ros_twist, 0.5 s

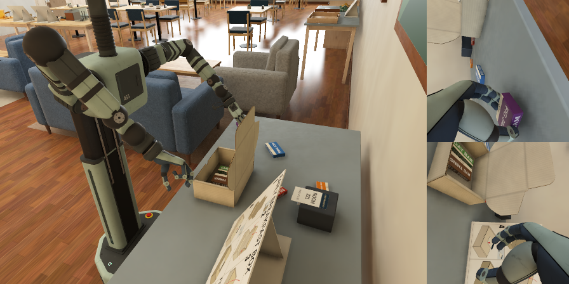R 473 -285 196, 28 -32 -91, 76 65 0, 43, tips 13 11 105, 20 67 105, 5 67 106, -8 34 55. L 438 454 29, 42 31 -85, -60 80 -1, 37, tips 12 -12 105, 20 -61 106, 5 -62 105, -9 -34 49. Base. Camera 854 -871 761, -35 78 -52, 92 38 -4

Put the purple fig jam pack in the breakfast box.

right_twist: {linear: {x: 0.000, y: 0.000, z: 0.000}, angular: {x: 0.00, y: 0.00, z: 0.00}}
right_gripper: {position: 0.043}
right_thumb: {thumb_x: 0.000, thumb_y: 0.000, thumb_z: 0.000}
right_index: {index_x: 0.000, index_y: 0.000, index_z: 0.000}
right_middle: {middle_x: 0.000, middle_y: 0.000, middle_z: 0.000}
right_ring: {ring_x: 0.000, ring_y: 0.000, ring_z: 0.000}
left_twist: {linear: {x: 0.049, y: -0.210, z: 0.099}, angular: {x: -0.20, y: 0.15, z: 0.00}}
left_gripper: {position: 0.022}
left_thumb: {thumb_x: 0.000, thumb_y: 0.004, thumb_z: 0.000}
left_index: {index_x: 0.000, index_y: -0.004, index_z: 0.000}
left_middle: {middle_x: 0.000, middle_y: -0.002, middle_z: 0.000}
left_ring: {ring_x: 0.000, ring_y: -0.002, ring_z: -0.003}
cmd_vel: {linear: {x: 0.000, y: 0.000}, angular: {z: 0.000}}
